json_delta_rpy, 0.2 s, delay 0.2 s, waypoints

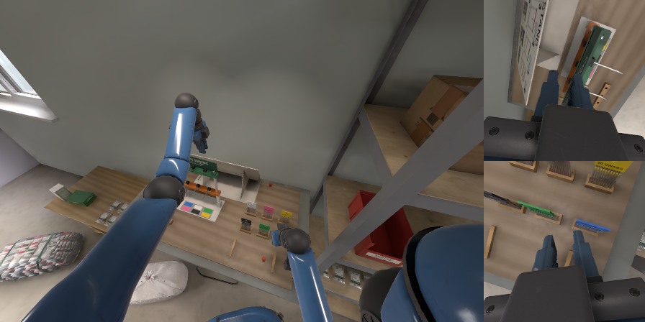R 387 -229 941, 48 -3 -88, -5 -100 1, 24. L 726 34 1184, 8 -11 -99, -92 39 -12, 18. Base. Head -12 44. Camera 111 -16 1673, 71 -15 -69, -20 -98 0

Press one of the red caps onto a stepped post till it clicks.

{"right": {"position": {"x": -0.1, "y": -0.6, "z": 0.0}, "rotation": {"roll": 0.0, "pitch": -0.1, "yaw": -0.2}}, "left": {"position": {"x": -30.9, "y": -86.4, "z": -7.2}, "rotation": {"roll": -6.0, "pitch": -3.1, "yaw": 6.2}}, "base": {"forward": 0.0, "left": -0.7, "turn_left": 0.0}, "head": {"pan": 0.2, "tilt": 0.1}}
